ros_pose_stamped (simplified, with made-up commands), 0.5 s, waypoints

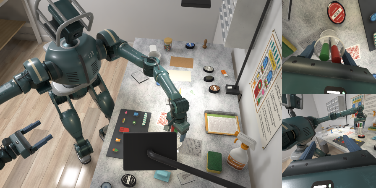R 365 -313 239, -13 99 0, 99 13 0, 90. L 648 204 83, 0 0 -100, -100 3 0, 79. Base. Camera 1089 -317 1086, -55 40 -73, 60 80 -2
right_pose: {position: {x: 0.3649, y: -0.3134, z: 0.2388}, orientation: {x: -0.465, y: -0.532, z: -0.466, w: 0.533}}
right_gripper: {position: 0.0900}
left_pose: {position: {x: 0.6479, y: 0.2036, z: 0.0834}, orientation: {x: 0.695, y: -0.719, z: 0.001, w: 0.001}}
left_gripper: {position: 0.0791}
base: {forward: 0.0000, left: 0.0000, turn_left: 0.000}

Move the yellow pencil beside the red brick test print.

right_pose: {position: {x: 0.3648, y: -0.3134, z: 0.2390}, orientation: {x: -0.465, y: -0.532, z: -0.466, w: 0.533}}
left_pose: {position: {x: 0.6479, y: 0.2032, z: 0.0817}, orientation: {x: 0.695, y: -0.719, z: 0.002, w: -0.003}}
left_gripper: {position: 0.1100}
